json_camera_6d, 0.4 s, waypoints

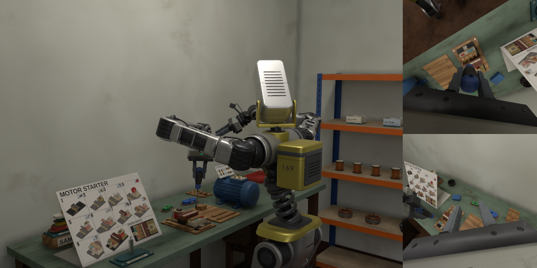R 83 0 2131, -85 50 16, 1 -30 95, 40. L -11 187 1940, -7 98 20, -99 -4 -16, 32. Base. Camera 717, 0 -99 -14
{"right": {"position": [0.083, 0.000, 2.131], "rotation": [-0.528, -0.810, -0.255, 0.005, -0.303, 0.953], "gripper": 0.040}, "left": {"position": [-0.011, 0.187, 1.940], "rotation": [0.146, 0.210, -0.967, -0.987, -0.040, -0.158], "gripper": 0.032}, "base": [0.000, 0.000, 0.000]}

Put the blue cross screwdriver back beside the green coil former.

{"right": {"position": [0.045, 0.044, 2.088], "rotation": [-0.293, -0.786, -0.545, -0.439, -0.396, 0.807], "gripper": 0.047}, "left": {"position": [-0.031, 0.169, 1.940], "rotation": [-0.196, 0.491, -0.849, -0.971, -0.219, 0.098], "gripper": 0.023}, "base": [0.000, 0.000, 0.000]}
